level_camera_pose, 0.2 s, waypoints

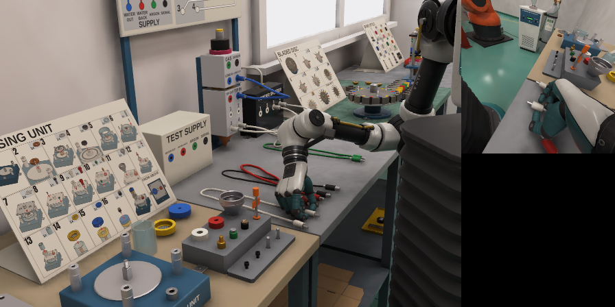R 167 552 1050, 34 91 -23, -55 0 -83, 11, tips 18 29 106, 17 65 108, 6 44 74, -10 40 66, -21 40 59. Base. Camera 548, -1 34 94, 100 4 0
R542638513534591477445500417011t500500500i500500500m500500500r500500500l500500500 B500500500

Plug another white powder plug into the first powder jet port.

R542638512533591477444500417003t500504500i501492500 B501500500
